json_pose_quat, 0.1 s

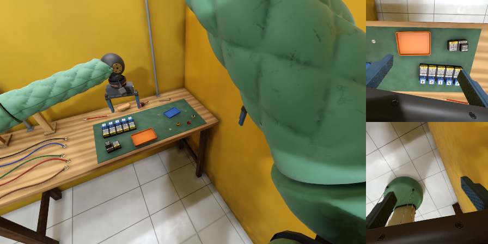R 555 -458 271, 0 0 -100, 0 -100 0, 110. L 800 81 269, 0 0 -100, 0 100 0, 110. Camera 146 -21 718, 72 -20 -67, -27 -96 0
{"right": {"position": [0.555, -0.458, 0.271], "rotation": [0.001, 1.000, 0.000, -0.001], "gripper": 0.110}, "left": {"position": [0.800, 0.081, 0.269], "rotation": [0.000, 0.000, -1.000, 0.001], "gripper": 0.110}}

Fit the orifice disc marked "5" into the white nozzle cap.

{"right": {"position": [0.555, -0.459, 0.248]}, "left": {"position": [0.799, 0.080, 0.246], "rotation": [0.000, 0.000, -1.000, 0.000]}}
